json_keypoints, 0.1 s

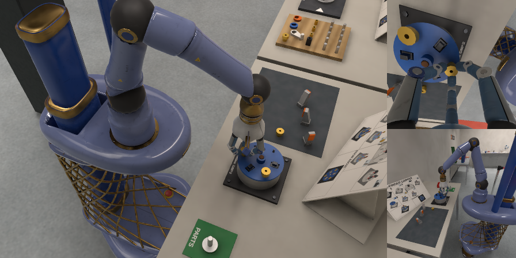R 420 43 946, 0 0 -100, -97 26 0, 19, tips 0 -18 146, 16 8 147, -14 9 146. Base. Camera 550 -569 1817, -27 56 -78, 91 42 -2
{"arm": {"points": [420.4, 42.4, 1065.9, 438.8, 37.9, 945.8, 401.4, 48.0, 946.0], "thumb": [0.0, -18.0, 146.4], "index": [16.0, 8.2, 146.5], "middle": [-13.5, 8.6, 145.9]}, "base": [0.0, 0.0, 0.000]}

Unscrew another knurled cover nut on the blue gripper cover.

{"arm": {"points": [420.5, 42.5, 1066.7, 432.3, 39.6, 946.6, 407.9, 46.4, 946.7], "thumb": [0.0, -17.0, 146.4], "index": [15.0, 8.2, 146.5], "middle": [-12.5, 8.6, 145.9]}, "base": [0.2, -0.1, 0.000]}
